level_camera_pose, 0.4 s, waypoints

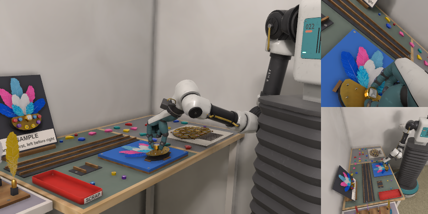R 0 335 1094, 0 100 0, -81 0 59, 9, tips 15 30 124, 15 65 125, 6 45 70, -10 41 62, -22 41 55. Base. Camera 391, 1 18 98, 100 -4 0
R500584524500600500419500559009t500500500i500500500m500500500r500500500l500500500 B500500500

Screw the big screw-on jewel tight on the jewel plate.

R500584523500600500419500559016t494496500i505504500l501500499
